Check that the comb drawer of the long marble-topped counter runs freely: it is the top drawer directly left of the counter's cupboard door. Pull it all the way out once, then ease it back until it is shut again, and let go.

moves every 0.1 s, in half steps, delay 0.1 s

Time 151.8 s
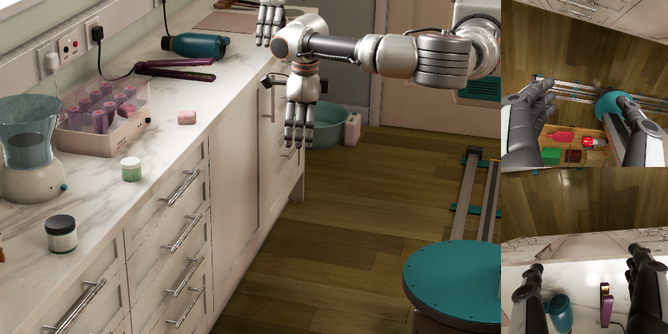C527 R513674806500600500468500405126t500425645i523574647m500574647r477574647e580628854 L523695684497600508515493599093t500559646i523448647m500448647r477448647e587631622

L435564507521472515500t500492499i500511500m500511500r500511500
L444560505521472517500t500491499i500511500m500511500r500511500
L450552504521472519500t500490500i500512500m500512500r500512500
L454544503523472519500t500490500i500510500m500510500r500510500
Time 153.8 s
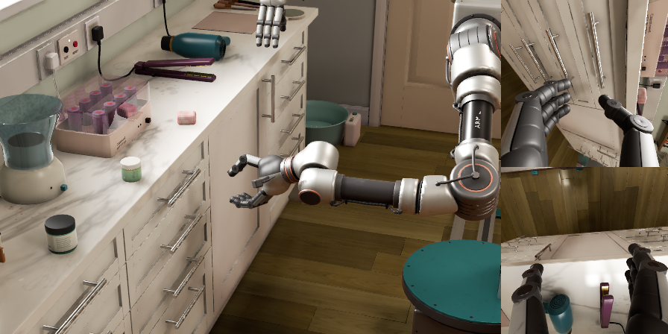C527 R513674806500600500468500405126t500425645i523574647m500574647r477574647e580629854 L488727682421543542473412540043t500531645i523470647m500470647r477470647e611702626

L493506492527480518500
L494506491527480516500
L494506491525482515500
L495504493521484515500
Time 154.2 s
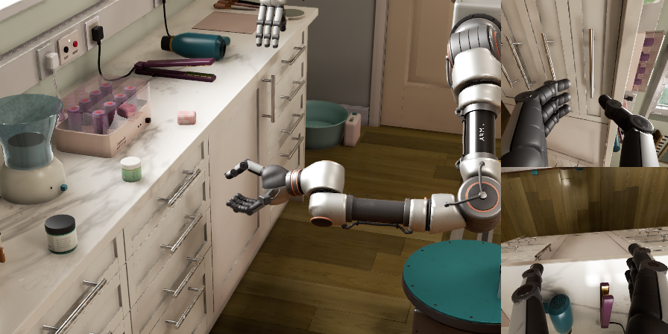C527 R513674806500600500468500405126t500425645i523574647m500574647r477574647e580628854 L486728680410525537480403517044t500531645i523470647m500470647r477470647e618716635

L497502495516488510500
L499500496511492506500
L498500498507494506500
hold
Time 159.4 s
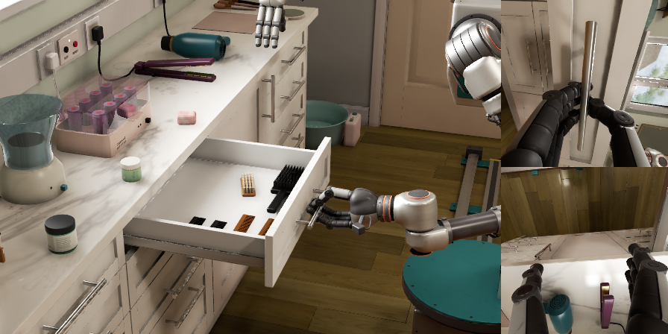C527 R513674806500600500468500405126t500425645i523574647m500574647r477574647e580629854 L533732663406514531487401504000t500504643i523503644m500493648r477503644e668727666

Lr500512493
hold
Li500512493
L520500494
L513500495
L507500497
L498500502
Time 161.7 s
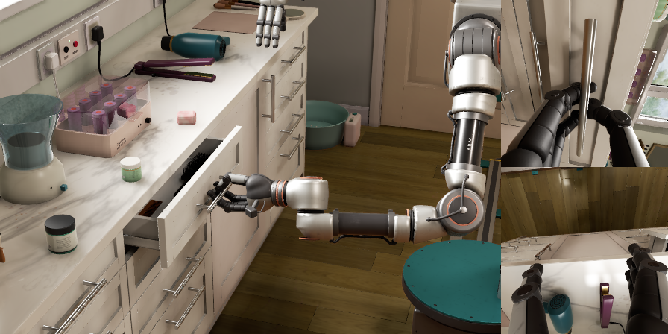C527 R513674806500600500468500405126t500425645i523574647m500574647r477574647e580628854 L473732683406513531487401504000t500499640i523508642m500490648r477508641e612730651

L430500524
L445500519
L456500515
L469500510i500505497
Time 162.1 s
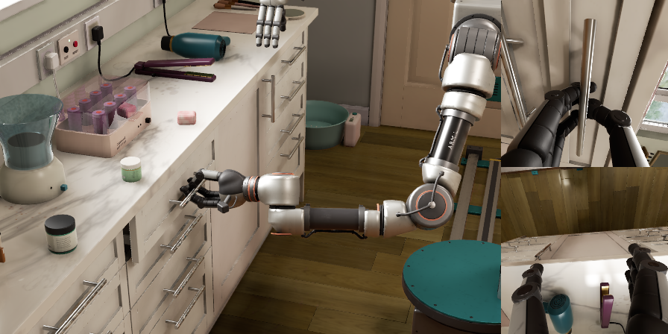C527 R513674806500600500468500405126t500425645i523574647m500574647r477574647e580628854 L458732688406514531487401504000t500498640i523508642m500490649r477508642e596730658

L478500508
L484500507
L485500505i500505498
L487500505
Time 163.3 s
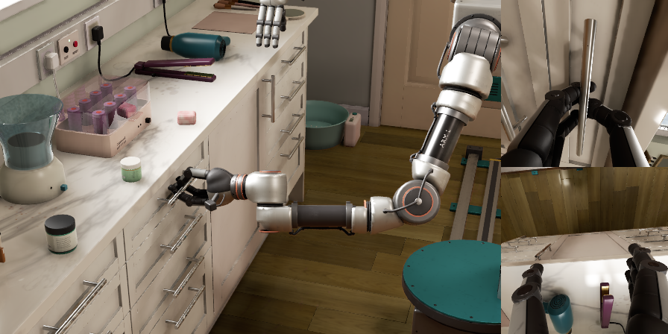C527 R513674806500600500468500405126t500425645i523574647m500574647r477574647e580629854 L452732690406514531487401505000t500500641i523507643m500488649r477507642e589729661

L513500497t500501499i500498500m500499499r500498500e513506499
L515498495t500502499i500497500m500499499r500497500e515504497
L522498492t500512502i500484502m500495499r500484503
L531496490t500522502i500481502m500491498r500477503
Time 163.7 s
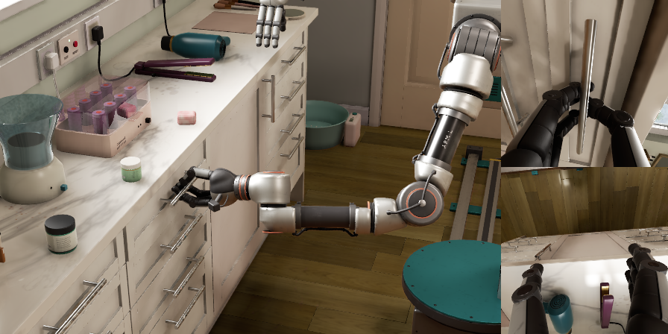C527 R513674806500600500468500405126t500425645i523574647m500574647r477574647e580629854 L455732689406514531487401504000t500503641i523504643m500487648r477504642e591730661

L544494485t500531503i500475503m500487499r500470503
L557494481t500528502i500473502m500485499r500474502
L572490476t500514501i500477500m500490500r500482501
L581488474t500504501i500489501r500493501
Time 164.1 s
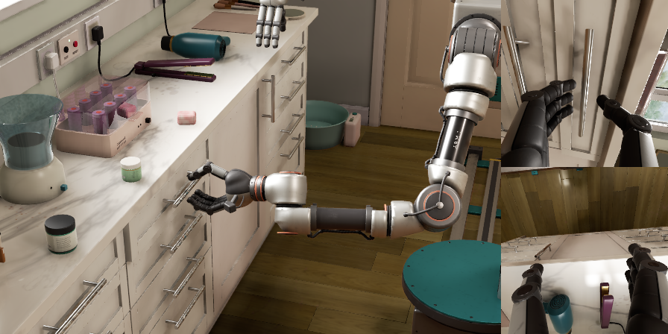C527 R513674806500600500468500405126t500425645i523574647m500574647r477574647e580629854 L465731685406514531487401504041t500531644i523474646m500473647r477473646e600728654

L581488474i500498500
L574490477i500502500r500501500
L559490482i500502500
L542494486r500501500
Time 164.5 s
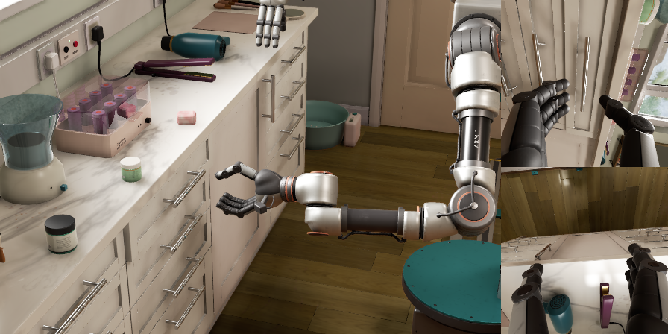C527 R513674806500600500468500405126t500425645i523574647m500574647r477574647e580629854 L482728680406514531487401504045t500532645i523468646m500470647r477469647e616725644

L522496492
hold
hold
hold
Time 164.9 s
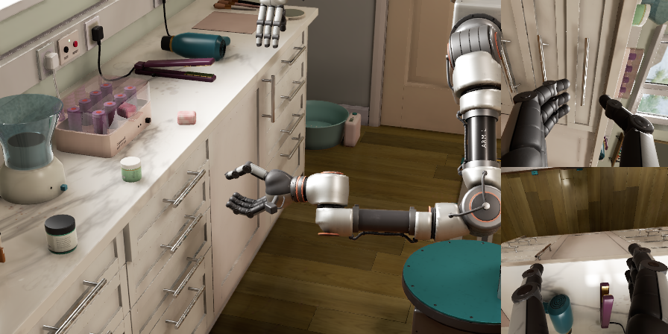C527 R513674806500600500468500405126t500425645i523574647m500574647r477574647e580629854 L486728678406514531487401504045t500532645i523469646m500470647r477469647e622725643

L493502503t500495500i500505500m500506500r500505500
L485506505i500510500r500510500
L471510510t500494500i500505500m500506500r500505500
L458512514t500494500i500505500m500506500r500505500
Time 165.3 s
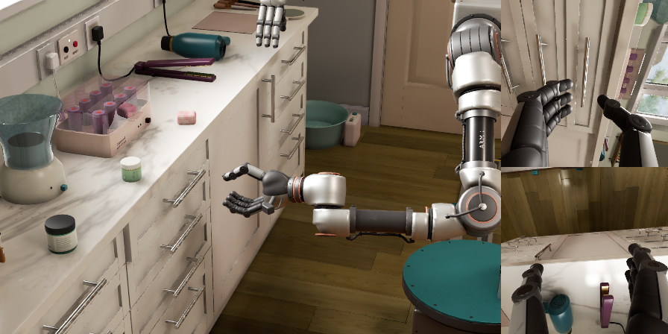C527 R513674806500600500468500405126t500425645i523574647m500574647r477574647e580628854 L484728679406514531487401504037t500529645i523475647m500474647r477475647e621725644

L445512517t500494500i500503500r500503500
L436514521t500492498i500505499m500505499r500505499
L430512524t500498500i500502500m500501500r500502500
L428508524
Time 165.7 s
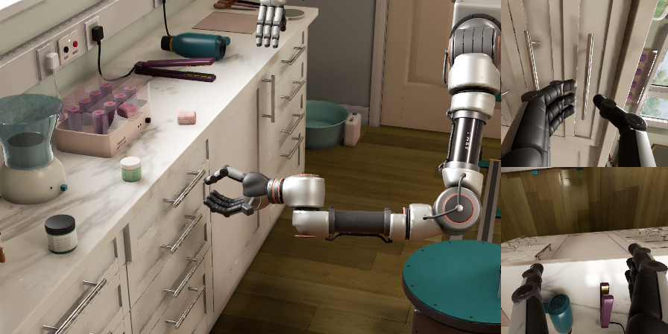C527 R513674806500600500468500405126t500425645i523574647m500574647r477574647e580628854 L471731683406513531487401504024t500522644i523479646m500480647r477480646e610729650

L437504520
L450502514
L465500511
L476500509
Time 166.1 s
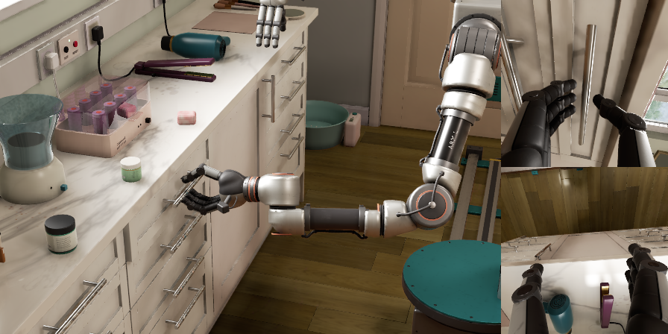C527 R513674806500600500468500405126t500425645i523574647m500574647r477574647e580628854 L459732687406513531487401504026t500522645i523479646m500479647r477480647e596730658

L482500507
L483500505
L483500505
L483500505
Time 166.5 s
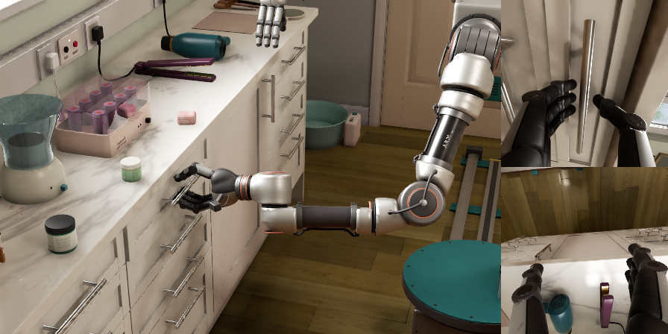C527 R513674806500600500468500405126t500425645i523574647m500574647r477574647e580628854 L454732689406514531487401504026t500522645i523479646m500479647r477480647e592729660

L485502505
L489500504
L489502504
hold
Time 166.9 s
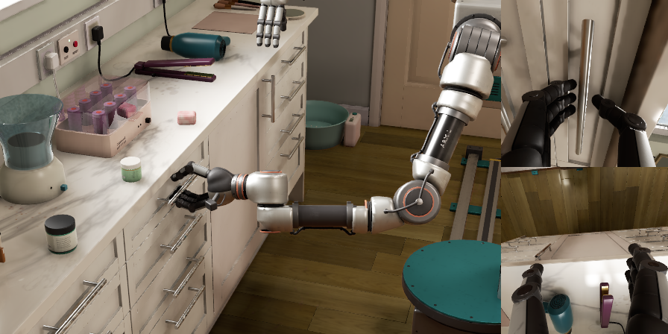C527 R514674806500600500468500405126t500425645i523574647m500574647r477574647e580628854 L453731689406513531488401504023t500520644i523479646m500479647r477480647e590730662

hold
L496506501t500507502i500497500m500497500r500497500
L500506498t500514502i500492500m500491500r500491500
L507504497t500517502i500491500m500491500r500490500e508500491
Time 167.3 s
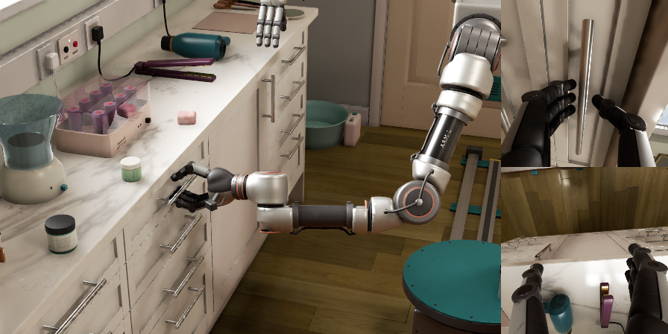C527 R513674806500600500468500405126t500425645i523574647m500574647r477574647e580628854 L453732689406513531488401504026t500522644i523478647m500478647r477478647e590730663

L513500497t500517501i500493500r500493500e513500488
L522498492t500511500e520498482
L531498488t500500499e529498477
L544500485t500496500
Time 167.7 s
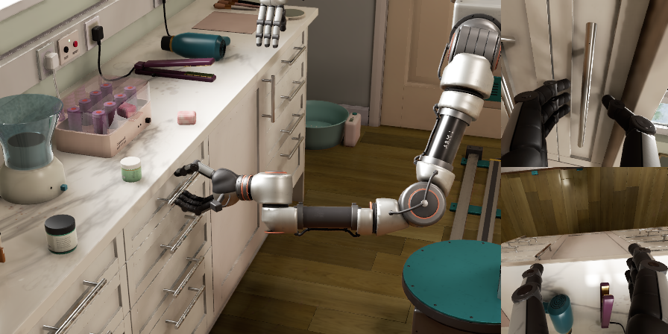C527 R513674806500600500468500405126t500425645i523574647m500574647r477574647e580629854 L456732688406514531487401504050t500538645i523470647m500470647r477470647e592730660

L555502483t500495500
L566496479
L575492475
L575488475
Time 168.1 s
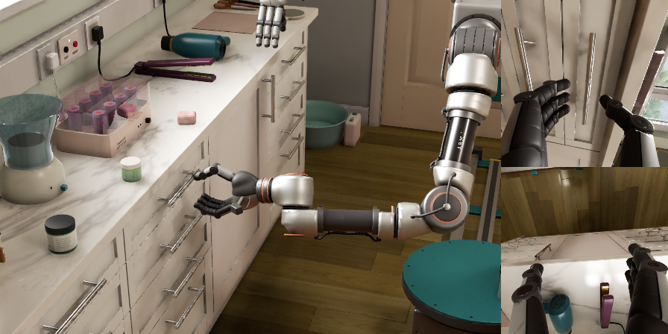C527 R513674806500600500468500405126t500425645i523574647m500574647r477574647e580629854 L469731684406514531487401504046t500533645i523470647m500470647r477470647e604729653

L566486479
L553486482
L542488486
L530490492
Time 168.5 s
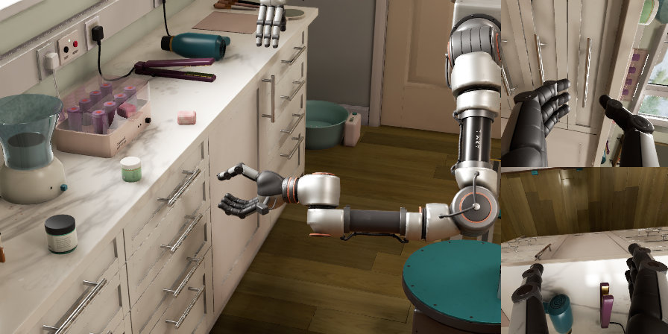C527 R513674806500600500468500405126t500425645i523574647m500574647r477574647e580629854 L483729679406514531487401505045t500533645i523470647m500470647r477470647e618726645

L517494495
L509498498
hold
hold
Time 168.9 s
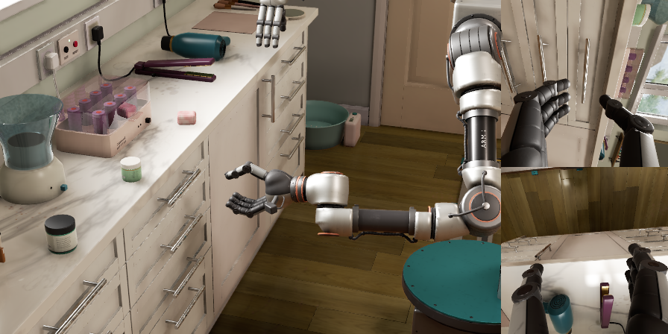C527 R513674806500600500468500405126t500425645i523574647m500574647r477574647e580629854 L486728678406514531487401504045t500533645i523470647m500470647r477470647e622725643

hold
hold
hold
hold
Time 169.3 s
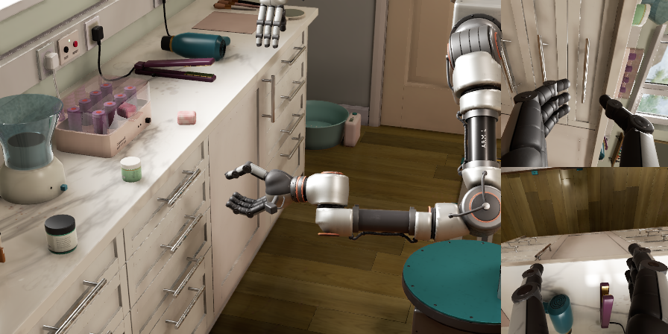C527 R513674806500600500468500405126t500425645i523574647m500574647r477574647e580629854 L486728678406514531487401504045t500533645i523470647m500470647r477470647e622725643

hold
hold
hold
hold
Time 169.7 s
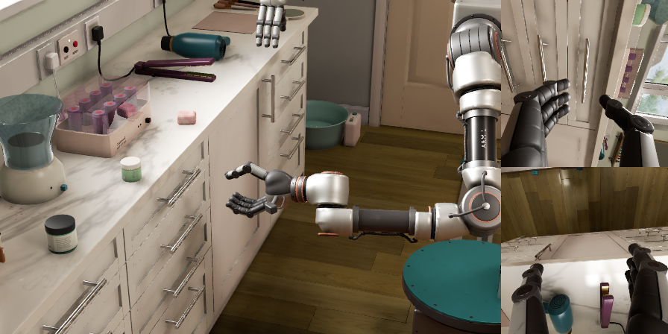C527 R513674806500600500468500405126t500425645i523574647m500574647r477574647e580629854 L486728678406514531487401504045t500533645i523470647m500470647r477470647e622725643

done
